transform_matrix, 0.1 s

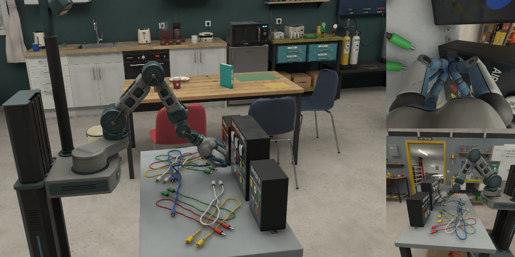R 665 119 76, 76 -4 -65, 42 -73 54, 11, tips 0 -20 157, 9 0 152, 0 9 152, -21 0 157. Base. Camera 348 -1524 862, 9 93 -35, 99 -11 -3
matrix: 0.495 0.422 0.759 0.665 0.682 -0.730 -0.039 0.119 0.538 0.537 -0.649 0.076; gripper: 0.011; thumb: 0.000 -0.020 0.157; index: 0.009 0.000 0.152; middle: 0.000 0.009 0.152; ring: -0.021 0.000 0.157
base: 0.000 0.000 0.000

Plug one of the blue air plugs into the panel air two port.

matrix: 0.505 0.432 0.747 0.670 0.685 -0.728 -0.042 0.120 0.525 0.533 -0.663 0.077; gripper: 0.000; thumb: 0.000 -0.007 0.151; index: 0.000 0.000 0.147; middle: 0.000 0.000 0.147; ring: 0.002 0.000 0.145
